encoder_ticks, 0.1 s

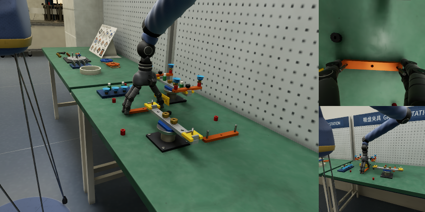R joints 85 34 -116 115 -66 -16 -11, 594 -142 24, 0 0 -100, -100 1 0, 152, tips 0 -92 176, 15 89 178, -15 89 178. Torso joints 836. Base. Camera 152 -1046 446, 46 80 -38, 88 -48 6
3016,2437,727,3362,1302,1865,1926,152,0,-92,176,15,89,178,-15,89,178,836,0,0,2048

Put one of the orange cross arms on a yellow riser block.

3038,2459,735,3393,1284,1871,1936,144,0,-73,182,15,68,184,-15,72,183,837,0,0,2048
